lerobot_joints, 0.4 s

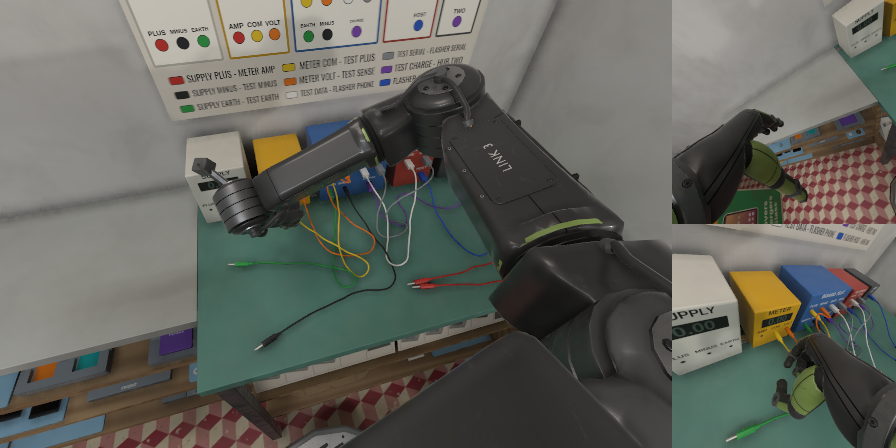R joints 91 24 -113 102 -128 89 -23, 531 -125 76, 29 18 -94, 42 -90 -4, 9, tips 17 30 107, 18 64 108, 6 44 74, -10 41 66, -22 39 60. L joints 109 96 -85 142 82 -81 46, 332 327 258, 0 0 -100, -100 0 0, 96, tips 15 12 123, 21 -106 124, 4 -106 125, -13 -107 122, -28 -104 102. Torso joints 460. Base. Head -29 49. Camera 90 -36 576, 57 -32 -76, -49 -87 0
{"right_j1.pos": 91.5, "right_j2.pos": 24.4, "right_j3.pos": -112.5, "right_j4.pos": 101.5, "right_j5.pos": -127.8, "right_j6.pos": 88.7, "right_j7.pos": -23.3, "right_grip.pos": 10, "right_thumb_x.pos": 17.2, "right_thumb_y.pos": 29.5, "right_thumb_z.pos": 106.6, "right_index_x.pos": 17.7, "right_index_y.pos": 64.4, "right_index_z.pos": 108.0, "right_middle_x.pos": 6.0, "right_middle_y.pos": 43.5, "right_middle_z.pos": 74.1, "right_ring_x.pos": -9.9, "right_ring_y.pos": 40.5, "right_ring_z.pos": 65.6, "right_little_x.pos": -21.6, "right_little_y.pos": 38.7, "right_little_z.pos": 59.8, "left_j1.pos": 109.3, "left_j2.pos": 96.2, "left_j3.pos": -84.8, "left_j4.pos": 141.7, "left_j5.pos": 81.5, "left_j6.pos": -80.8, "left_j7.pos": 46.3, "left_grip.pos": 100, "left_thumb_x.pos": 15.0, "left_thumb_y.pos": 12.0, "left_thumb_z.pos": 123.1, "left_index_x.pos": 21.1, "left_index_y.pos": -105.7, "left_index_z.pos": 124.2, "left_middle_x.pos": 4.0, "left_middle_y.pos": -106.2, "left_middle_z.pos": 125.3, "left_ring_x.pos": -12.5, "left_ring_y.pos": -106.9, "left_ring_z.pos": 121.5, "left_little_x.pos": -28.1, "left_little_y.pos": -104.4, "left_little_z.pos": 102.2, "t1.pos": 460.3, "forward.pos": 0.0, "left.pos": 0.0, "turn_left.pos": 0.0, "pan.pos": -29.2, "tilt.pos": 49.5}

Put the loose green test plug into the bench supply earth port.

{"right_j1.pos": 90.9, "right_j2.pos": 27.4, "right_j3.pos": -117.2, "right_j4.pos": 110.5, "right_j5.pos": -142.9, "right_j6.pos": 76.1, "right_j7.pos": -30.9, "right_grip.pos": 10, "right_thumb_x.pos": 17.2, "right_thumb_y.pos": 29.9, "right_thumb_z.pos": 106.4, "right_index_x.pos": 17.6, "right_index_y.pos": 64.1, "right_index_z.pos": 107.9, "right_middle_x.pos": 5.7, "right_middle_y.pos": 43.9, "right_middle_z.pos": 73.5, "right_ring_x.pos": -9.9, "right_ring_y.pos": 40.6, "right_ring_z.pos": 65.4, "right_little_x.pos": -21.1, "right_little_y.pos": 39.1, "right_little_z.pos": 59.4, "left_j1.pos": 109.3, "left_j2.pos": 96.2, "left_j3.pos": -84.8, "left_j4.pos": 141.7, "left_j5.pos": 81.5, "left_j6.pos": -80.8, "left_j7.pos": 46.3, "left_grip.pos": 100, "left_thumb_x.pos": 15.0, "left_thumb_y.pos": 12.0, "left_thumb_z.pos": 123.1, "left_index_x.pos": 21.1, "left_index_y.pos": -105.7, "left_index_z.pos": 124.2, "left_middle_x.pos": 4.0, "left_middle_y.pos": -106.2, "left_middle_z.pos": 125.3, "left_ring_x.pos": -12.5, "left_ring_y.pos": -106.9, "left_ring_z.pos": 121.5, "left_little_x.pos": -28.1, "left_little_y.pos": -104.4, "left_little_z.pos": 102.2, "t1.pos": 460.3, "forward.pos": 0.0, "left.pos": 0.0, "turn_left.pos": 0.0, "pan.pos": -29.2, "tilt.pos": 49.5}
